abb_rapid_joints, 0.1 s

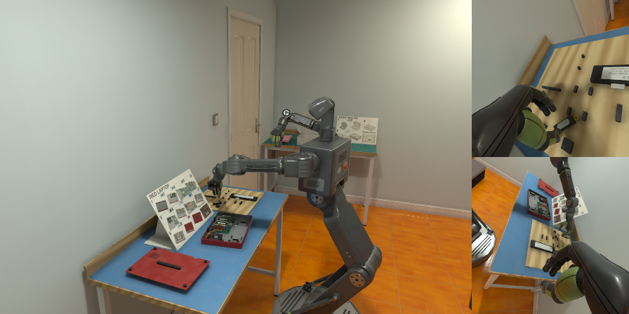R joints 97 63 -80 73 -57 93 113, 482 -363 315, 0 0 -100, 13 99 0, 14, tips 15 33 124, 24 62 126, 7 62 125, -10 40 66, -22 39 60. L joints 86 22 -111 63 85 -33 21, 649 97 76, -1 0 -100, -89 46 1, 30, tips 15 -24 124, 23 -69 125, 6 -69 125, -10 -40 66, -21 -39 60. Torso joints 448. Base. Camera -538 1553 877, 56 -78 -29, -81 -58 0
T_ROB_R: MoveAbsJ [96.9,63.2,-79.6,72.9,-56.9,93.3,113.3], vmax, fine, tool0;
T_ROB_R: g_MoveTo 14.1;
T_ROB_R: Set_thumb [15.3,32.5,124.2];
T_ROB_R: Set_index [24.0,61.5,125.6];
T_ROB_R: Set_middle [6.6,61.6,125.2];
T_ROB_R: Set_ring [-9.7,39.8,65.8];
T_ROB_R: Set_little [-21.5,39.1,59.6];
T_ROB_L: MoveAbsJ [86.2,22.0,-111.0,62.6,84.9,-33.3,20.6], vmax, fine, tool0;
T_ROB_L: g_MoveTo 30.2;
T_ROB_L: Set_thumb [14.9,-24.2,124.2];
T_ROB_L: Set_index [23.5,-69.4,125.1];
T_ROB_L: Set_middle [6.4,-69.5,125.3];
T_ROB_L: Set_ring [-9.7,-40.3,66.2];
T_ROB_L: Set_little [-21.4,-38.9,59.6];
Set_torso [448.0];
Set_base [0.0,0.0,0.0];

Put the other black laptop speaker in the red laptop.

T_ROB_R: MoveAbsJ [96.9,63.3,-79.6,73.0,-56.9,93.3,113.3], vmax, fine, tool0;
T_ROB_R: g_MoveTo 14.6;
T_ROB_R: Set_thumb [15.3,33.1,124.2];
T_ROB_R: Set_index [24.0,61.0,125.6];
T_ROB_R: Set_middle [6.5,61.6,126.0];
T_ROB_R: Set_ring [-9.7,39.6,65.2];
T_ROB_R: Set_little [-21.7,39.4,58.9];
T_ROB_L: MoveAbsJ [85.9,21.4,-111.1,61.7,84.5,-33.0,20.8], vmax, fine, tool0;
T_ROB_L: g_MoveTo 30.0;
T_ROB_L: Set_thumb [15.0,-24.1,124.2];
T_ROB_L: Set_index [23.4,-68.8,125.1];
T_ROB_L: Set_middle [6.3,-69.8,125.3];
T_ROB_L: Set_little [-21.0,-39.3,59.3];
